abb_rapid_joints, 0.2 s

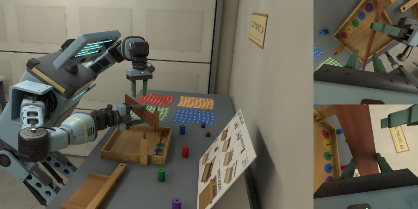R joints 114 67 -87 137 -9 -35 3, 543 -148 195, 82 58 0, 0 0 100, 59. L joints 160 -8 -103 56 -51 97 7, 510 -80 266, 0 0 -100, -82 -58 0, 41. Torso joints 297. Base. Camera 756 -1381 662, -12 94 -32, 99 13 3
T_ROB_R: MoveAbsJ [114.4,66.8,-87.1,136.5,-8.8,-34.5,2.5], vmax, fine, tool0;
T_ROB_R: g_MoveTo 59.0;
T_ROB_L: MoveAbsJ [160.5,-7.9,-102.8,56.2,-50.6,96.6,7.4], vmax, fine, tool0;
T_ROB_L: g_MoveTo 41.0;
Set_torso [297.0];
Set_base [0.0,0.0,0.0];

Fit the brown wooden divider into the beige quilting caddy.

T_ROB_R: MoveAbsJ [114.4,66.8,-87.1,136.6,-8.7,-34.5,2.6], vmax, fine, tool0;
T_ROB_R: g_MoveTo 45.0;
T_ROB_L: MoveAbsJ [160.4,-7.0,-102.8,59.1,-50.6,95.2,8.9], vmax, fine, tool0;
T_ROB_L: g_MoveTo 35.0;
